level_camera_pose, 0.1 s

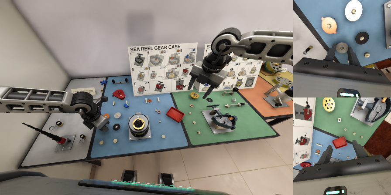R 231 323 307, 0 100 0, 68 0 -73, 64. L -223 481 204, 0 100 0, 83 0 -56, 36. Base. Head 4 50. Camera 1305, 0 77 64, 100 0 0
R558581327500600500568500427064 L444620301500600500583500444036 B500500500 E500500

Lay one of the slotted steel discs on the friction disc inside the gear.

L447614301500600500583500444026
